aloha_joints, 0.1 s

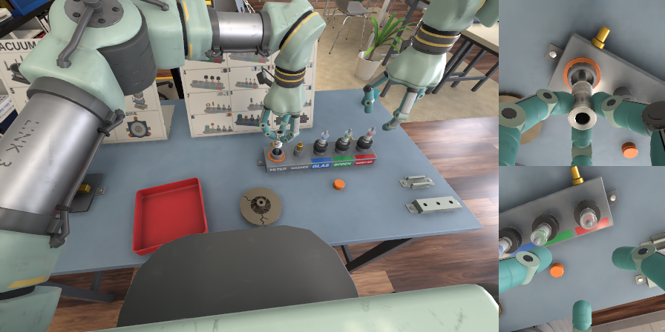R joints 123 60 -112 101 -112 116 -41, 457 -371 179, 0 0 -100, -76 -66 0, 58, tips 0 -37 146, 32 19 146, -31 18 146. L joints 106 -8 -101 71 -101 100 13, 483 -129 117, 0 0 -100, 85 -53 0, 15, tips 0 16 146, 14 -8 146, -13 -7 146. Torso joints 300. Base. Head -6 52. Camera 101 -11 488, 61 -6 -79, -10 -99 0
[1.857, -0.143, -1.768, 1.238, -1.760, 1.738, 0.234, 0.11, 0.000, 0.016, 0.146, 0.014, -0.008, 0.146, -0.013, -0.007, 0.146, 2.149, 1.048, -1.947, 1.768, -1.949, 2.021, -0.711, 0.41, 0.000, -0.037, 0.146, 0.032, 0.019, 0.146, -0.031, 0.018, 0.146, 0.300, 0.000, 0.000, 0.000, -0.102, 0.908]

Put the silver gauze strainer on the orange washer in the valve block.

[1.844, -0.142, -1.772, 1.246, -1.767, 1.725, 0.246, 0.00, 0.000, 0.007, 0.142, 0.002, 0.000, 0.140, -0.001, 0.000, 0.140, 2.149, 1.049, -1.947, 1.768, -1.949, 2.021, -0.711, 0.41, 0.000, -0.036, 0.146, 0.031, 0.018, 0.146, -0.031, 0.018, 0.146, 0.300, 0.000, 0.000, 0.000, -0.100, 0.908]
